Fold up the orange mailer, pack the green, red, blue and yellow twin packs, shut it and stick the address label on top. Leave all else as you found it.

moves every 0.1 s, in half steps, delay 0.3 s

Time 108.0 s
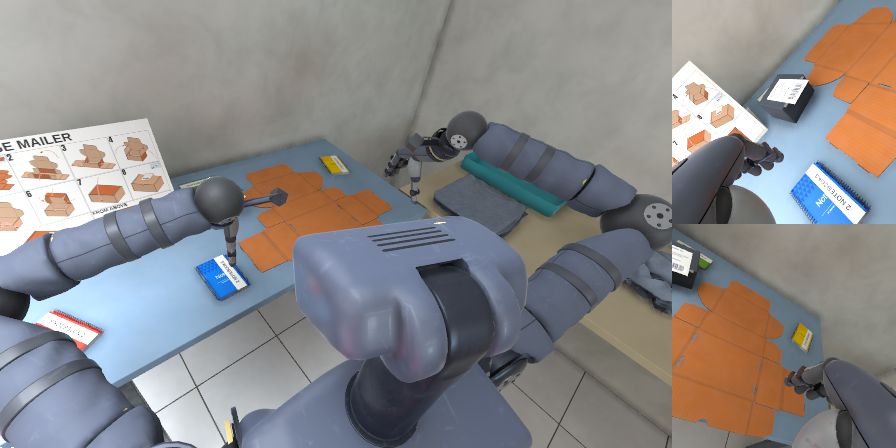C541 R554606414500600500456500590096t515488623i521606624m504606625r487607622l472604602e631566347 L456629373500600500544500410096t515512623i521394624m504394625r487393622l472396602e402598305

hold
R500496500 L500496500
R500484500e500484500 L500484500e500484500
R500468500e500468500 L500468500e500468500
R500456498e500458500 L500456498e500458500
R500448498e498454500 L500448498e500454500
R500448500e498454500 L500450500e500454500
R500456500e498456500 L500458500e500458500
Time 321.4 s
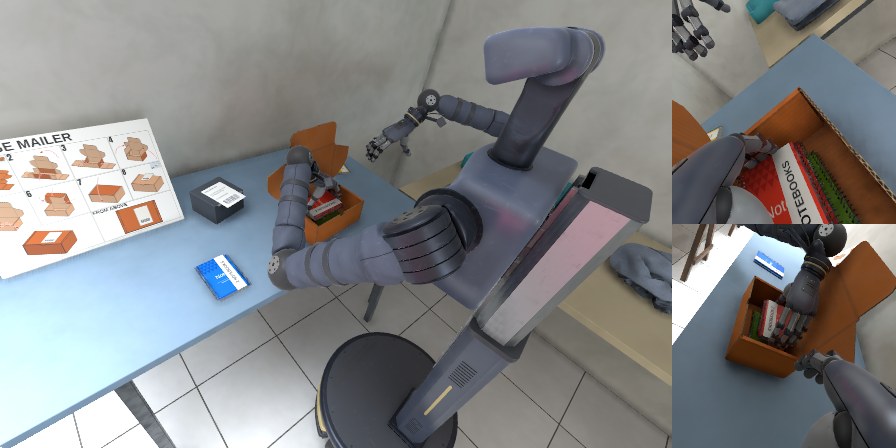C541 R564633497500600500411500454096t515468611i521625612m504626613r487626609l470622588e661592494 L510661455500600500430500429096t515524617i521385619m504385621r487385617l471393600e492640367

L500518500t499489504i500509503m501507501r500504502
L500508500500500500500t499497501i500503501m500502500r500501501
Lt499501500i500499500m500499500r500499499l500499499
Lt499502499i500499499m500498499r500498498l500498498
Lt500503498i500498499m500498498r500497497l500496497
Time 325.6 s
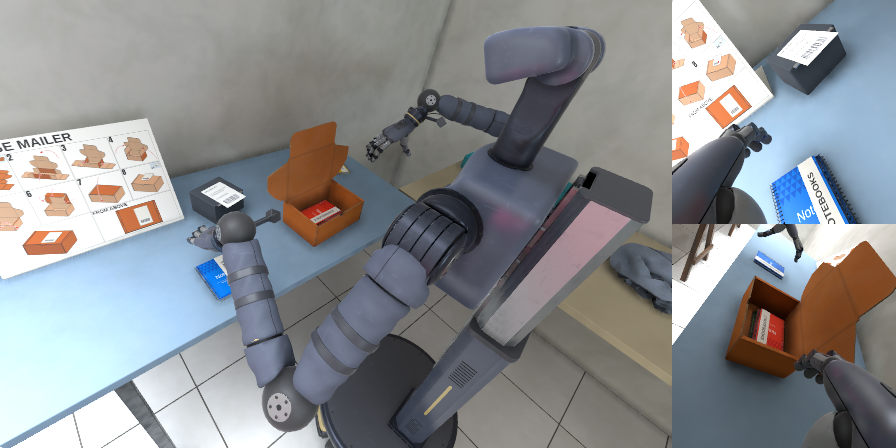C541 R564633497500600500411500454096t515468611i521625612m504626613r487626609l470622588e661592494 L449658384499600501570501429096t515535608i521372608m504371610r487371606l470376585e501641300

L499544504500502502500
L500544502
L500534500
L500524498
hold
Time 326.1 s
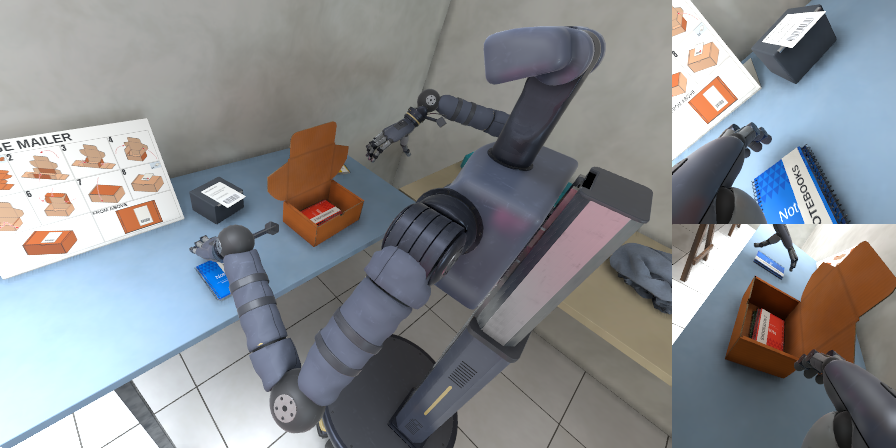C541 R564633497500600500411500454096t515468611i521625612m504626613r487626609l470622588e661592494 L449669385499600500568501427096t515535608i521372608m504371610r487371606l469376585e504644301

L500504500
hold
Lt500495505i500503503m500505504r501504504l501503504
hold
Lt500495504i500504503m500505504r500504504l501503504
Li500504504m500504504r500505504l501504504
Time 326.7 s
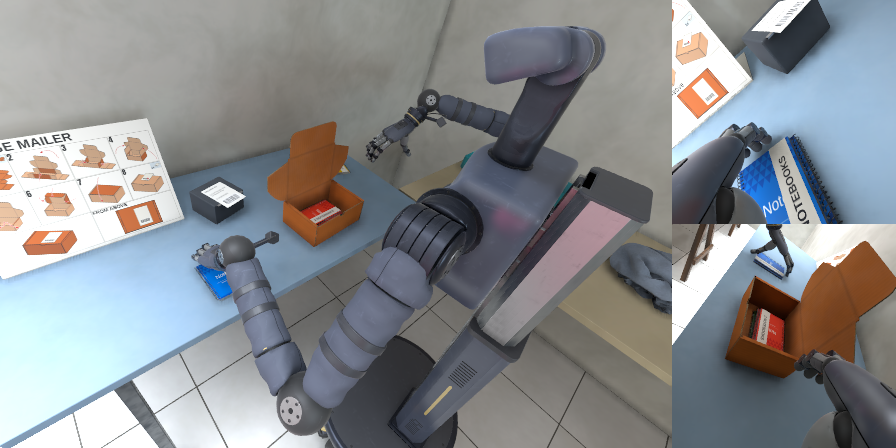C541 R564633497500600500411500454096t515468611i521625612m504626613r487626609l470622588e661592494 L449675385499600500568501427096t515535608i521372608m504371610r487371606l469376585e506645301

Lt500498501i500504504m500504504r500505504l501505505
Li500504504m500505504r500505504l501505505
Lt500498501i500506504m500506504r500505504l500505504
Lt500498502i500507505m500506504r500506504l500505504
Lt500496502i500507504m500506503r500506504l500505504
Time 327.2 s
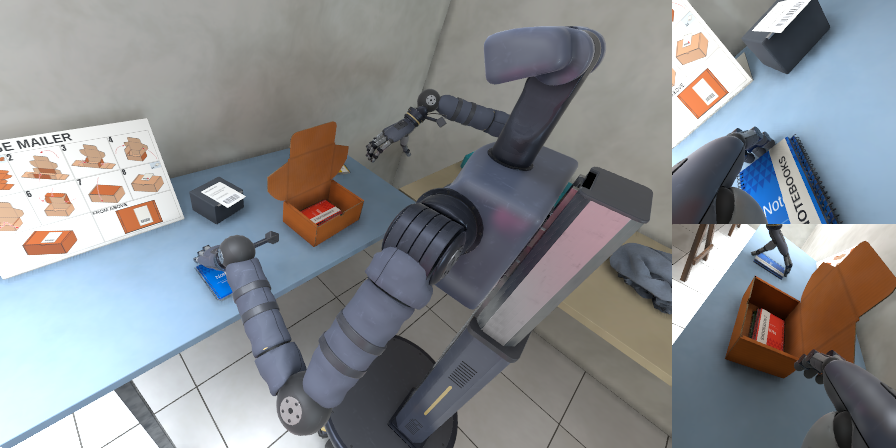C541 R564633497500600500411500454096t515468611i521625612m504626613r487626609l470622588e661592494 L449675385499600500568501427096t515528614i521378614m504379616r488379612l472384593e506645301

Lt500501499i500501500m500507504r500502501l500505504
Lm500504502
Lt499493503i500508503m500504500r500504501
Lt500483507i500512505m500505500
Lt500477509i500514506m500507501
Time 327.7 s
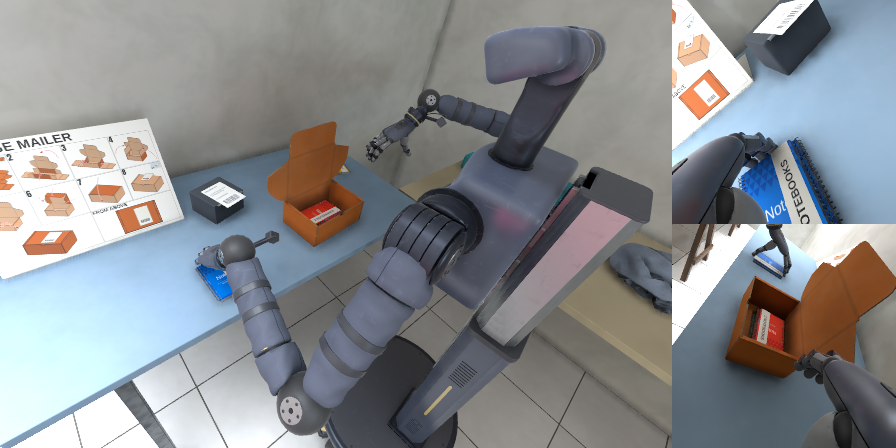C541 R564633497500600500411500454096t515468611i521625612m504626613r487626609l470622588e661592494 L449674385498600501568502427096t516526615i521383618m504384620r488384617l472391599e506645301

Li500514506m500508502r500504501
Lt499481506i500515506r500505502
hold
hold
L500496500
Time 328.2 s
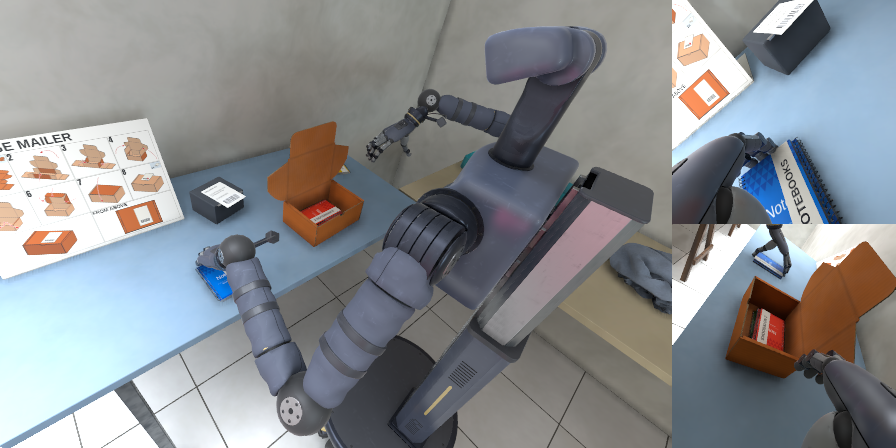C541 R564633497500600500411500454096t515468611i521625612m504626613r487626609l470622588e661592494 L449674385499600500568501427096t516523617i521384619m504384620r488384617l472394601e506645300

L500488500
L500474502t498483505r500506502
L500460500500502500500
L502438500500508500500
L508420502500518500500
L528426513500534500500
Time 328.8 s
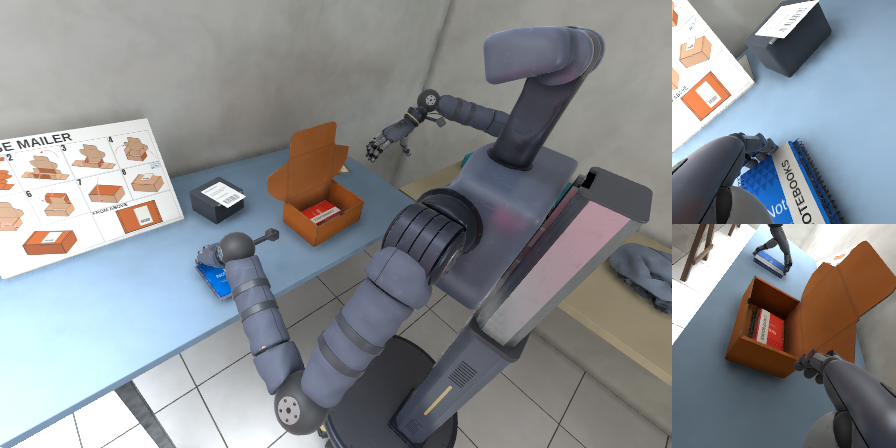C541 R564633497500600500411500454096t515468611i521625612m504626613r487626609l470622588e661592494 L449672385499600500568501427096t516523617i521384619m504385620r487385617l472394601e505645301

L550442524500546500500t496483505m501509502r501506502
L570454535502550500500e477488511
L580462544502550499500
L586468551502548499500
L586470553500546500500
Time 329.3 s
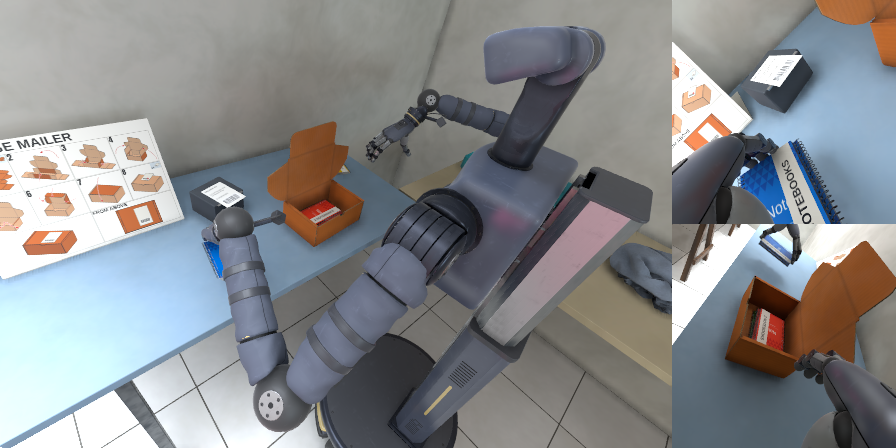C541 R564633497500600500411500454096t515468611i521625612m504626613r487626609l470622588e661592494 L455654388499600501549501413096t516523617i521384619m504385620r488385617l472394601e497637299

L585472557500546500500
L582474561500546498500
L581476567500544498500t497484505i499514505e478514585
L578480570500544498500e481514596
L572484577500544498500e483508605
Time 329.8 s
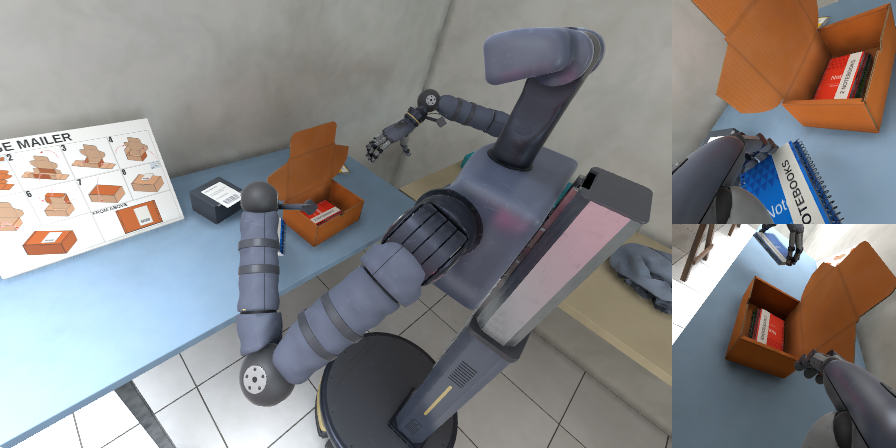C541 R564633497500600500411500454096t515468611i521625612m504626613r487626609l470622588e661592495 L477645401499600502506502400096t515523617i521384619m504385620r488385617l472394601e489637309

L567488582500544500500e488504610
L560496586500542500500
L553504589498540500500
L546512593498536500500
L539518594500534500500t497485505r500507503
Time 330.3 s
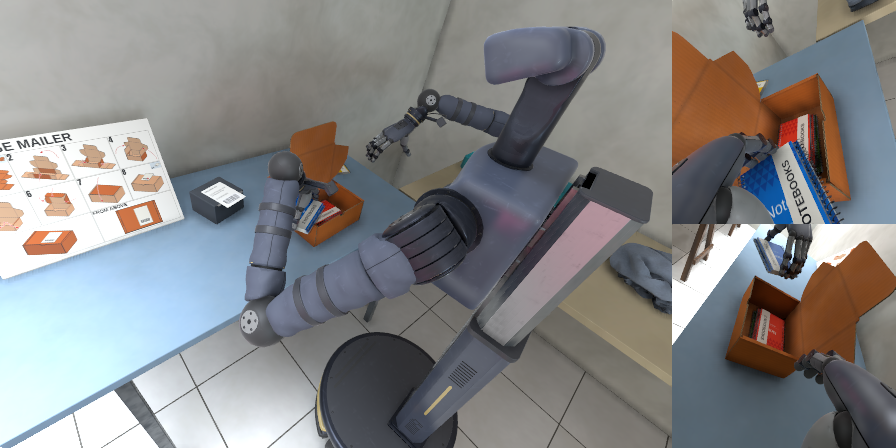C541 R564633497500600500411500454096t515468611i521625612m504626613r487626609l470622588e661592494 L498640421500600501464501407096t515523617i521385619m504385620r488385617l472394601e484639336

L530520581502528500500
L521520567502520500500
L513518548502512500500
L507512530502508500500i500512504r500508503
L503506515
